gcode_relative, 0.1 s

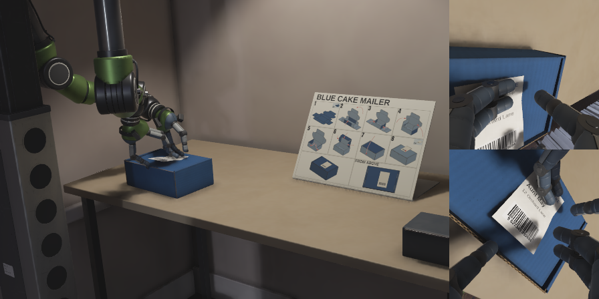R 375 -19 902, 53 -17 -83, 62 -60 51, 65, tips 0 -40 146, 12 42 146, -12 42 146. L 475 -38 894, -4 -56 -83, -7 -83 56, 23, tips 0 21 146, 12 -19 147, -12 -20 147. Base. Camera -929 -1398 1423, 74 62 -26, 62 -78 -7

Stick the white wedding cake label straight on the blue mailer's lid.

T1 G91 G1 X-9.1 Y-4.2 Z7.2 A-0.2 B-1.6 C0.0 S71.7
T2 G91 G1 X-2.4 Y0.2 Z4.9 A0.0 B0.0 C0.0 S43.6
